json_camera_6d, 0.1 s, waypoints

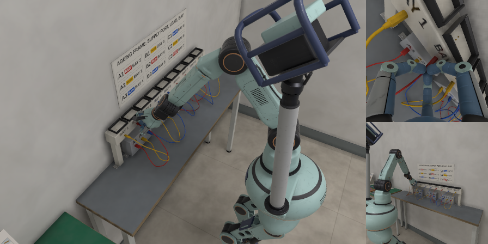R -190 17 1439, -53 33 78, 18 -86 49, 3, tips 0 -11 131, 8 4 130, -7 6 132. Base. Camera 1178, 0 -72 -69
{"arm": {"position": [-0.190, 0.017, 1.439], "rotation": [-0.827, -0.397, -0.397, 0.177, -0.856, 0.486], "gripper": 0.003, "thumb": [0.000, -0.011, 0.131], "index": [0.008, 0.004, 0.130], "middle": [-0.007, 0.006, 0.132]}, "base": [0.000, 0.000, 0.000]}

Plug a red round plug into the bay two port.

{"arm": {"position": [-0.189, 0.017, 1.438], "rotation": [-0.827, -0.398, -0.398, 0.178, -0.856, 0.486], "gripper": 0.020, "thumb": [0.000, -0.020, 0.133], "index": [0.016, 0.009, 0.133], "middle": [-0.017, 0.009, 0.133]}, "base": [0.000, 0.000, 0.000]}
